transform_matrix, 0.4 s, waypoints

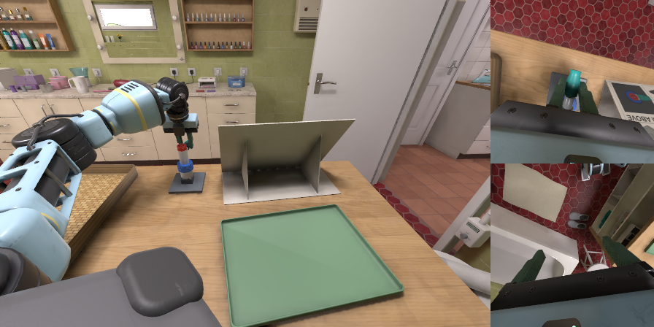R 355 -336 254, 0 0 -100, 0 100 0, 110. L 472 708 139, 16 20 -97, 77 -63 0, 25. Base. Head 48 32. Camera 187 67 474, 57 63 -53, 74 -67 0
right matrix: -1.000 -0.001 0.001 0.355 -0.001 1.000 0.000 -0.336 -0.001 0.000 -1.000 0.254; gripper: 0.110
left matrix: 0.615 0.773 0.157 0.472 0.747 -0.634 0.199 0.708 0.253 -0.005 -0.967 0.139; gripper: 0.025
base: 0.000 0.000 0.000
head: 0.836 0.558

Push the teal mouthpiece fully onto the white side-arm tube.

left matrix: 0.615 0.773 0.158 0.466 0.747 -0.635 0.199 0.700 0.254 -0.004 -0.967 0.139; gripper: 0.000
head: 0.834 0.558
